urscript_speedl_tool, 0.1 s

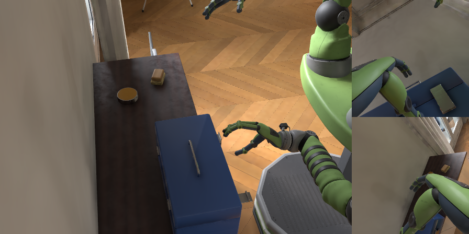R 130 653 1153, -56 23 -80, -68 43 60, 118, tips 15 -28 141, 23 110 144, 6 110 144. L 159 994 897, -92 39 -7, 39 92 3, 100, tips 15 17 143, 23 -98 144, 6 -98 144. Camera 1167, -2 70 72, 100 3 0

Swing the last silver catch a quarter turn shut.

speedl(in_tool([0.000, 0.000, 0.001, 0.00, 0.00, 0.00]), a=5) # right
rq_move(0) # right
set_thumb([0.000, 0.000, 0.000]) # right
set_index([0.000, 0.000, 0.000]) # right
set_middle([0.000, 0.000, 0.000]) # right
speedl(in_tool([-0.164, 0.080, -0.013, 0.04, -0.18, -0.07]), a=5) # left
rq_move(40) # left
set_thumb([0.000, 0.000, 0.000]) # left
set_index([0.000, 0.000, 0.000]) # left
set_middle([0.000, 0.000, 0.000]) # left
